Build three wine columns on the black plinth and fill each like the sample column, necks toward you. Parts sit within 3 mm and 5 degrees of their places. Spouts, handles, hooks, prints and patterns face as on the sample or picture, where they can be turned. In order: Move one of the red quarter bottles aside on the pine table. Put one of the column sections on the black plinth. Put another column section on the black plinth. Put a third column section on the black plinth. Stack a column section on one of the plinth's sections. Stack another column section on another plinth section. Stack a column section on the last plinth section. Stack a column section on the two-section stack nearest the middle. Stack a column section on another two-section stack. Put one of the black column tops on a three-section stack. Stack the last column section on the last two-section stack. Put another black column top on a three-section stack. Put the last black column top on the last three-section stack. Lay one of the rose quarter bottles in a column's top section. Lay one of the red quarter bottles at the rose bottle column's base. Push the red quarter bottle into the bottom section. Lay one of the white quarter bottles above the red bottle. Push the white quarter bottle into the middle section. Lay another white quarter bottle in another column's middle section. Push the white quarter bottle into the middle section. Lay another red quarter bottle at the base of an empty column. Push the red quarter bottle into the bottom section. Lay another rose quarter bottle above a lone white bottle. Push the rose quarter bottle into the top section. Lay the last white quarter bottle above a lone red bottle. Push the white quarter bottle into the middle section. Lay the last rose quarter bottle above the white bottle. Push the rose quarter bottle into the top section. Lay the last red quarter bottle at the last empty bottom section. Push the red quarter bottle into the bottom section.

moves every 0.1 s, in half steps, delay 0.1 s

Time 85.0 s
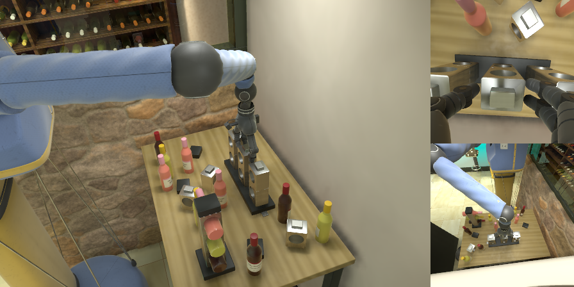C537 R517704502500600500469500595077t500450676i515549678m485549678e483571408

R496458501e499476496
R492454500500492500500
R484462500500484500500t500498500
R461464498500478500500
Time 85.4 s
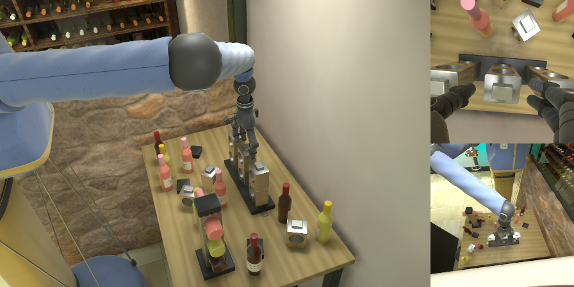C537 R515696501500600500463500593091t500442676i515555678m485556678e483565406

R436464493502472501500i500501500
R416470487502468499500e495476467
R403478483502468499500e494480469
R400486480502468501500e494488469
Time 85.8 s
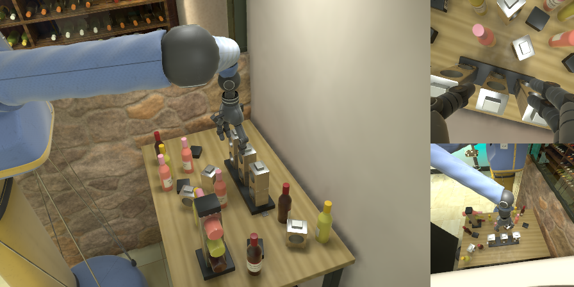C537 R498690498501600502443499582091t500442676i515556678m485556678e481559399

R399496474499468502500e495494467
R404508465499468502500e495504467
R409516460499468502500e495506467
R413526453498468501500
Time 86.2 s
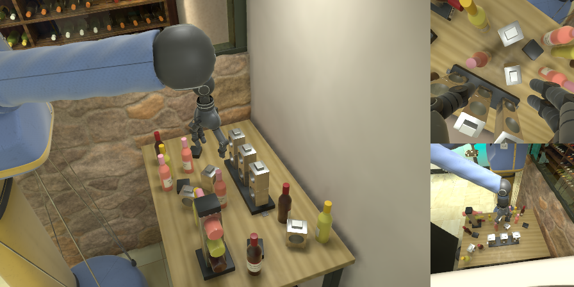C537 R478691491501600502425499566091t500442676i515556678m485556678e480558392

R419536448498470501500
R428546451498470501500
R436560453498468501500e499534481
R450572463498468501500
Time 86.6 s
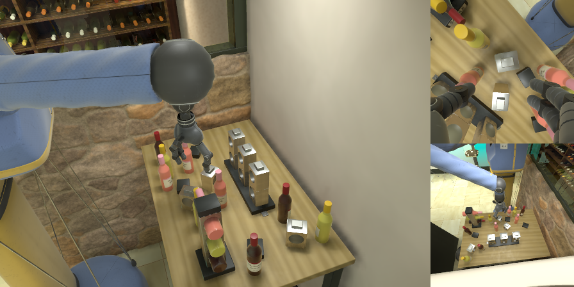C537 R462702480500600501411500546091t500442676i515556678m485556678e480564386

R465576476498470499500
R481568486500476500500
R491548495500484500500
R496524499
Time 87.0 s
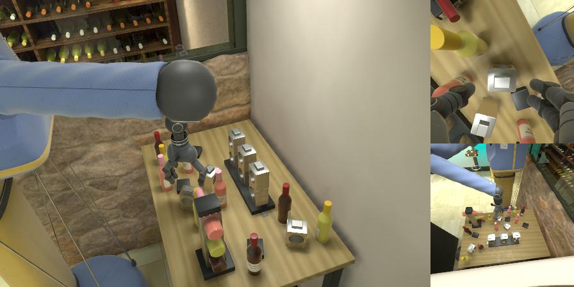C537 R458717476500600500404500529091t500442676i515556678m485556678e480574387

hold
R498496501500500500500
hold
R498500501t500504500i500496500m500495500
